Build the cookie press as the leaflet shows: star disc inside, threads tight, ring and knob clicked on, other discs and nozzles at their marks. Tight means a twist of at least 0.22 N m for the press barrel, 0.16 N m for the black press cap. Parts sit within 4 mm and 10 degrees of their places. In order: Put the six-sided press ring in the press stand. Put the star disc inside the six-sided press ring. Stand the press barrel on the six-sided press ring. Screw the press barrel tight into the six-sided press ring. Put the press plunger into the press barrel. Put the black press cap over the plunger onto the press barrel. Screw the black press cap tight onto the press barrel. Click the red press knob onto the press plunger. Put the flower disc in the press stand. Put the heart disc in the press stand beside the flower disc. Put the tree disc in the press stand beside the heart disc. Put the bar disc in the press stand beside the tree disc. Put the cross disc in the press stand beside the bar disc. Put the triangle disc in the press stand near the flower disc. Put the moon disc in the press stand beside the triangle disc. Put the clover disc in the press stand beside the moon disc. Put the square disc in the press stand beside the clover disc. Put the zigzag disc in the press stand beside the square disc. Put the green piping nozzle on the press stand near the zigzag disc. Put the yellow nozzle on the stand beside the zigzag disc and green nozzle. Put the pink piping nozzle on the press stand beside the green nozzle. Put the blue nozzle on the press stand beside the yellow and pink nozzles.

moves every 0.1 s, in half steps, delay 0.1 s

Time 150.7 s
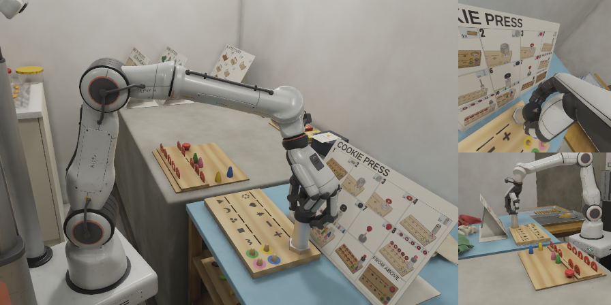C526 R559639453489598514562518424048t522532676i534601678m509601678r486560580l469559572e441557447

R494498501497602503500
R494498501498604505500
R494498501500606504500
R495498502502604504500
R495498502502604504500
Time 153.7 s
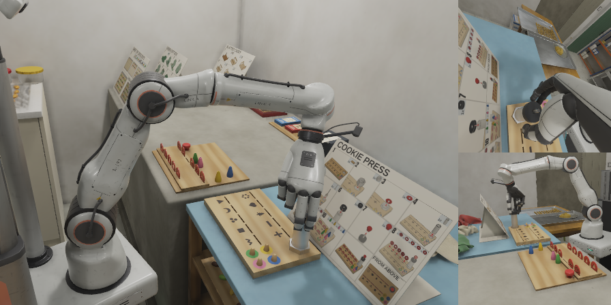C526 R559639453499598518494518402065t521524676i534609678m509610678r486557590l469556582e453561451

R501496502500394496500r500500503l501500502
R501496502500396496500l500499501
R501498502500402496500l500499501
R501498502502410495500
R501496502503418497500
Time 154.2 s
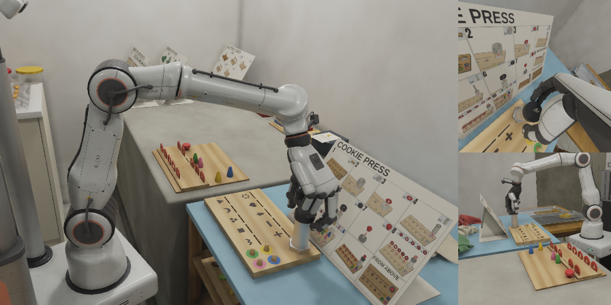C526 R559639453484598510578519440065t521524676i534609678m509610678r486557593l469555584e438557446

R498496501503428497500
R498498501503434497500
R498498501503436497500
R500500500503436497500
R500500500503436497500
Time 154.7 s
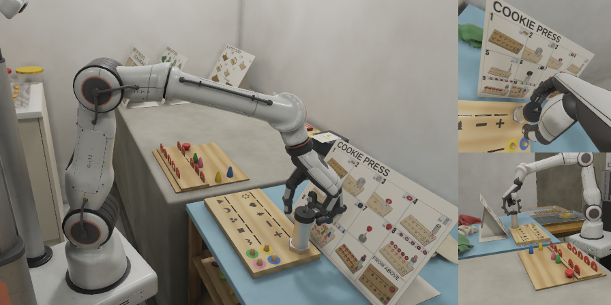C526 R559639453481598498598519503065t521524676i534609678m509610678r486557593l469555585e436556444

R499500503502434499500
R497498503502434499500
R498500501503434501500
R498498501503432501500
R496500502503428501500
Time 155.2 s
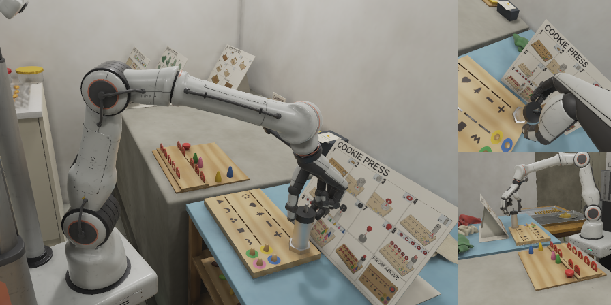C526 R559640452486598487577519561065t521524676i534609678m509610678r486557593l469555585e444558442

R496500502503424503500
R496500502502420504500
R496500502502418504500
R496500500502414504500
R496500500502414504500
